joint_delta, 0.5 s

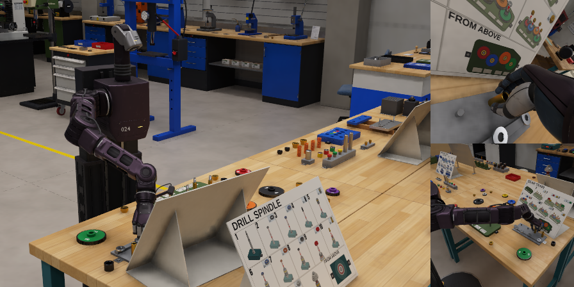R joints 89 30 -118 70 -122 58 -88, 644 -215 897, 0 0 -100, 84 -55 0, 16, tips 13 25 105, 20 54 105, 5 53 105, -8 34 56, -18 33 50. Torso joints 691. Base. Camera 2007 -935 1671, -78 55 -29, 57 82 2

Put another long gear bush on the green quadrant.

R500500500500500500500484t500504499i500493500m500496499r500500500l500500500 B500500500
